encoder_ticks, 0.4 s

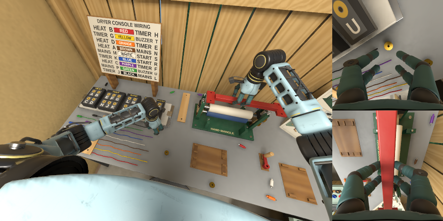R joints 60 29 -49 68 56 -101 26, 578 -238 1060, -1 0 -100, 100 1 -1, 21, tips 19 -19 130, 19 18 131, -19 19 130, -19 -19 130. L joints 24 32 -52 95 39 -86 105, 411 162 871, -1 0 -100, -50 -87 0, 35, tips 18 26 131, 19 -26 131, -19 -26 131, -19 26 131. Torso joints 861. Base. Camera 122 16 1549, 53 13 -84, 24 -97 0
2731,2374,1487,2818,2684,895,2340,21,19,-19,130,19,18,131,-19,19,130,-19,-19,130,2320,2416,1458,3129,2488,1065,3245,35,18,26,131,19,-26,131,-19,-26,131,-19,26,131,861,0,0,2048

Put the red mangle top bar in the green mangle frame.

2770,2286,1464,2683,2651,941,2315,6,19,5,120,19,-19,108,-19,-17,108,-19,17,108,2317,2417,1458,3131,2484,1070,3246,35,18,26,131,19,-26,131,-19,-26,131,-19,26,131,861,0,0,2048
